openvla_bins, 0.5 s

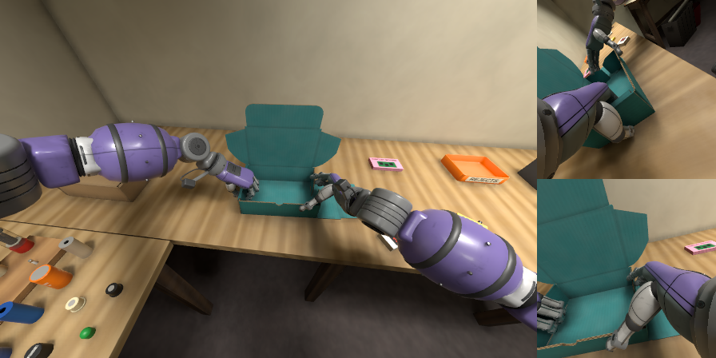R 120 39 531, -65 29 71, 43 -63 65, 96, tips 16 -17 120, 25 109 122, 1 110 122, -12 112 118. L -79 57 579, 3 61 79, -100 -1 4, 10, tips 16 -35 124, 21 -58 124, 4 -60 125, -12 -65 121. Base. Head 0 46. Camera 474, 0 -69 -72

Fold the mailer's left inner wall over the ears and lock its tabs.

128 128 128 128 128 128 255 128 128 128 126 129 127 129 126 128 128 128 128 128 116 139 198 139 122 30 128 128 128 128 126 128 128 128 128 128 130 128 128 128 128 128 128
